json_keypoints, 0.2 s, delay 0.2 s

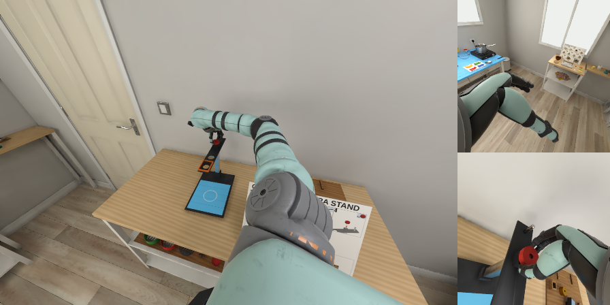R 439 -639 276, -1 0 -100, -11 -99 0, 35, tips 13 16 104, 18 63 105, 3 63 105. L 432 301 602, 64 -40 -65, -43 -89 13, 81, tips 13 10 103, 18 -89 104, 3 -89 105. Base. Head -60 37. Camera 37 -76 723, 40 -69 -60, -87 -50 0
{"right": {"points": [439.4, -639.0, 396.0, 441.7, -612.1, 276.0, 435.4, -666.4, 276.1], "thumb": [13.3, 15.7, 104.4], "index": [18.1, 63.2, 104.9], "middle": [3.3, 62.7, 105.1]}, "left": {"points": [355.4, 349.4, 680.4, 410.8, 256.3, 608.4, 454.1, 346.2, 595.7], "thumb": [12.7, 10.3, 103.3], "index": [17.8, -89.0, 104.3], "middle": [3.4, -89.5, 105.3]}, "base": [0.0, 0.0, 0.000], "head": [-1.049, 0.646]}

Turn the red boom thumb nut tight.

{"right": {"points": [439.3, -640.1, 396.0, 417.4, -618.0, 276.4, 459.3, -660.1, 275.7], "thumb": [13.3, 13.1, 104.5], "index": [18.1, 65.1, 105.0], "middle": [3.3, 65.0, 105.2]}, "left": {"points": [355.9, 349.0, 680.2, 411.3, 255.8, 608.2, 454.6, 345.7, 595.4]}, "base": [0.1, 0.0, 0.000]}
